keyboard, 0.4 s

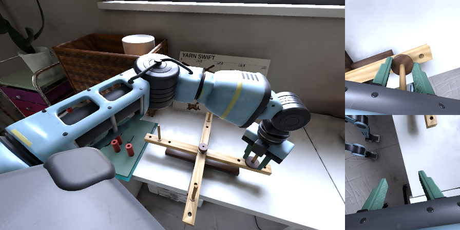R 415 329 88, -34 93 11, 31 0 95, 62. L 265 425 257, 1 100 -1, 62 -1 -78, 40. Base. Head 39 41. Camera 510, 0 66 75, 100 0 0

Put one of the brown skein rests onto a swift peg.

L> z17
